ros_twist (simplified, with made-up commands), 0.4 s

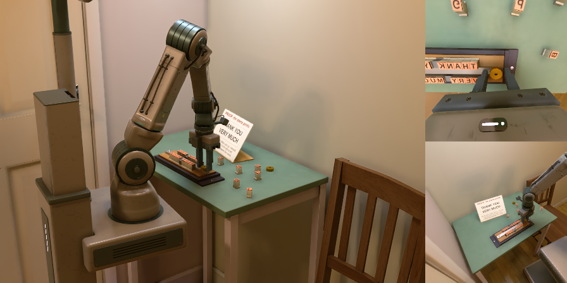R 384 180 49, 0 -1 -100, 26 -97 1, 37. Base. Camera -496 -1549 843, 44 83 -34, 88 -47 0

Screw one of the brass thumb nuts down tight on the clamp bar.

twist: {linear: {x: 0.000, y: -0.001, z: 0.000}, angular: {x: 0.00, y: 0.00, z: 0.00}}
gripper: {position: 0.023}
cmd_vel: {linear: {x: 0.000, y: 0.000}, angular: {z: 0.000}}
